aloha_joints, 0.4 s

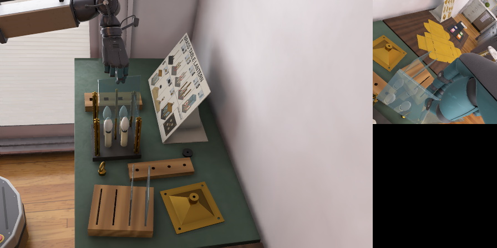R joints 15 104 202 -36 -94 71, 700 -281 1161, 0 0 -100, -4 -100 0, 0, tips 15 39 122, 24 54 121, 6 54 123, -8 29 64, -17 31 57. Torso joints 697. Base. Camera 410 -1237 1906, 38 64 -67, 91 -39 15
[0.259, 1.815, 0.202, -0.627, -1.638, 1.247, 0.00, 0.015, 0.039, 0.122, 0.024, 0.054, 0.121, 0.006, 0.054, 0.123, -0.008, 0.029, 0.064, -0.017, 0.031, 0.057, 0.697, 0.000, 0.000, 0.000]

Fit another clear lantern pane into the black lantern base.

[0.250, 1.805, 0.206, -0.643, -1.687, 1.333, 0.00, 0.015, 0.049, 0.119, 0.023, 0.050, 0.120, 0.006, 0.048, 0.120, -0.008, 0.029, 0.063, -0.017, 0.031, 0.058, 0.697, 0.000, 0.000, 0.000]
